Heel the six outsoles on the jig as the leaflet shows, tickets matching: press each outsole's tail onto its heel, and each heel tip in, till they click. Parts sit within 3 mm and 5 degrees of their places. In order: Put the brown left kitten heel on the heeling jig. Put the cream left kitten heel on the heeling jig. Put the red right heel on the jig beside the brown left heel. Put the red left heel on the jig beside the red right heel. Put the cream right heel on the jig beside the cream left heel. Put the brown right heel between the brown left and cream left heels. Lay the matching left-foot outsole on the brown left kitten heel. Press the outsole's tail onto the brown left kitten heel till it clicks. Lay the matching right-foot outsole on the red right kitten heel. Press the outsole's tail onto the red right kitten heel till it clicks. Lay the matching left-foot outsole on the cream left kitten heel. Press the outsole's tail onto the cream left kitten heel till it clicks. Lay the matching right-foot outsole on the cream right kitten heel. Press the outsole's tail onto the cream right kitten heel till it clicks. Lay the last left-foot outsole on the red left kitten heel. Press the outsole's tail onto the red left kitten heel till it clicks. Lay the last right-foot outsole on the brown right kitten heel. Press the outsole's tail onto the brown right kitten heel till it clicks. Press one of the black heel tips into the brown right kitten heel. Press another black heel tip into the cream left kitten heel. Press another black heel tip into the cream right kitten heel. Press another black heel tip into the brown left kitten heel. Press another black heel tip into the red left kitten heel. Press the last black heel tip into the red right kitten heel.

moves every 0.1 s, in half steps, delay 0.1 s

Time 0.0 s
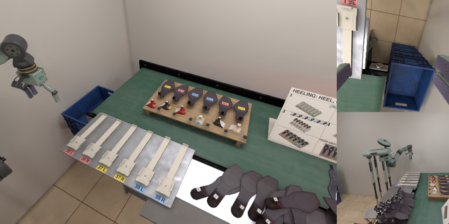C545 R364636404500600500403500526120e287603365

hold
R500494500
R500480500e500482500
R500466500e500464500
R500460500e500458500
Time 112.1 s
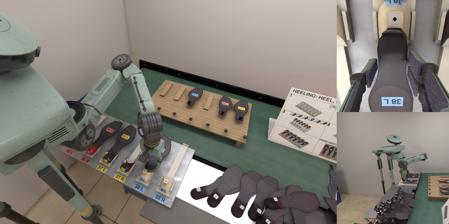C545 R488677351500600500409500542049e452610433

R497514497
R499512498
R500508500
hold
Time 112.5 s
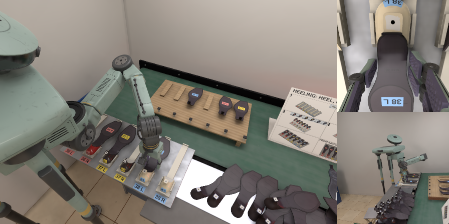C545 R488680350500600500409500541051e452611433

R500500500
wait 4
R499500498
hold
hold
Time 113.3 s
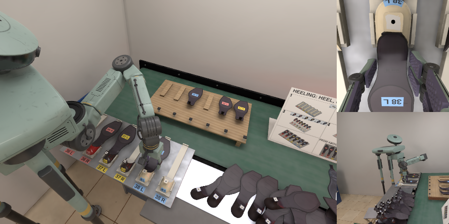C545 R488680350500600500409500541051e452611433

R500500500500502500500
R500500500500502500510
R500500500500502500509
hold
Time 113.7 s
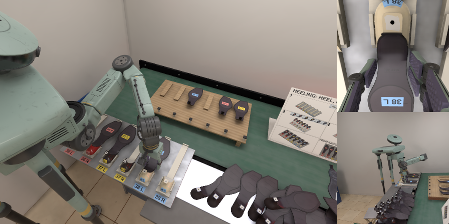C545 R488680350500600500409500542052e452611433

hold
R500498500
R501484498
R501470496500500500460
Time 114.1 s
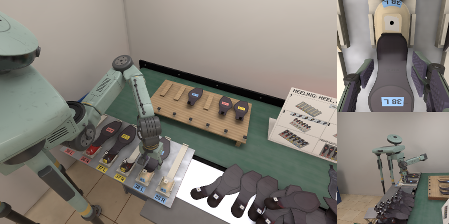C545 R488679350500600500410500543061e452611433

R502478494500500500460
R502494492500498500460
R501502496500498500463
hold
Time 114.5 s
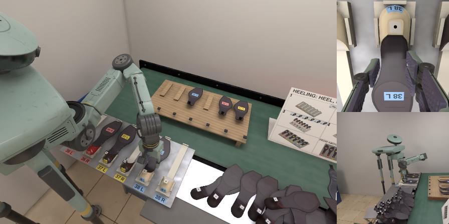C545 R488676349500600500409500542042e453610432

hold
hold
R500504500
R500508500
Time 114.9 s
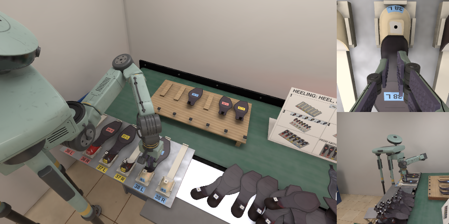C545 R488676349500600500409500542013e453610432

R500514500
R500518500
R500520500
R500524500
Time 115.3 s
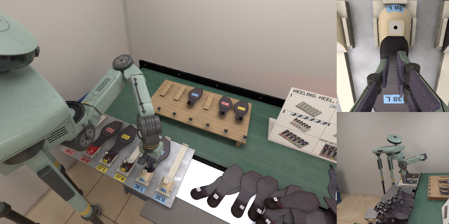C545 R488678349500600500409500542013e453610432

hold
hold
R502522499
hold
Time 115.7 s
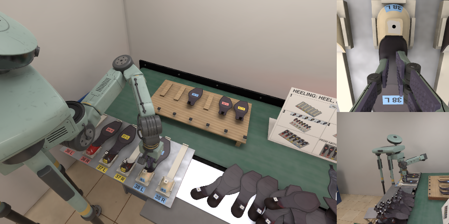C545 R488678349499600499409499542013e453611433

R502520499
R502512499
R503498497503500497540
R502472499503500497540
R501444502501500496540
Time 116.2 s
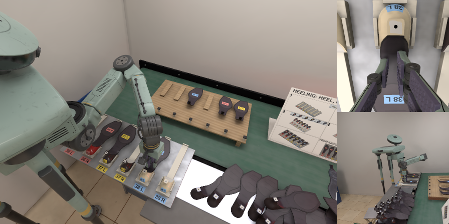C545 R488677349499600500410499543015e454611432

R509430521501500498540e470472505
R520434542500498500537
R534450567
R544470586
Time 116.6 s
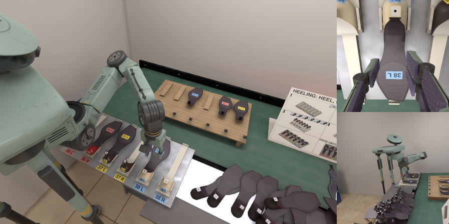C545 R491663355500600500409500542047e448606433

R547486597
R547494597
R549498599e468518512
R551500600e475510508
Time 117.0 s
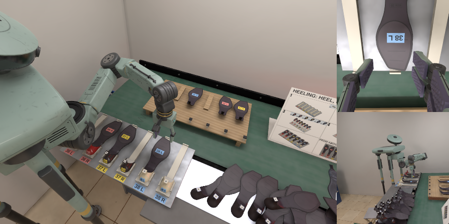C545 R501660375500600499409500542062e438612438

R550500602502498499500
R549500599
R547502597
R549502599
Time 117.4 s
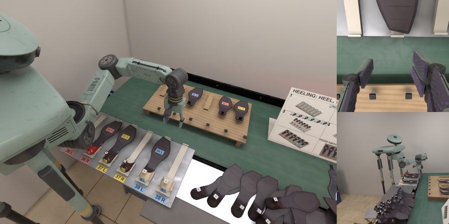C545 R512659397500600499409500541062e434615440

R549502597502498501500e511504499
R549500597e516498496
R547500597e520498495
R549500599
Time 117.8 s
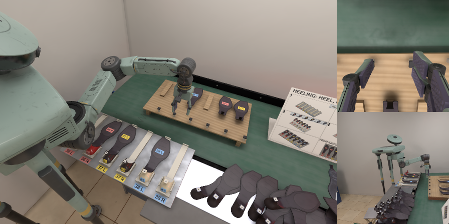C545 R523660419499600499409500541062e437617440

R549500597
R549502597
R549502599502498499500e545498485
R548504595e551496480
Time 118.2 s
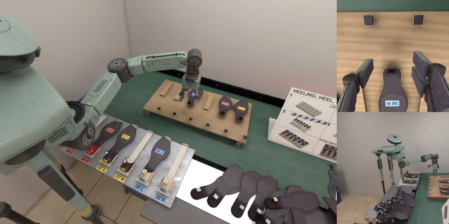C545 R534660440499600499409500541062e444618438

R538506576e546500481
R529508557e539502483
R515504531
R506500510
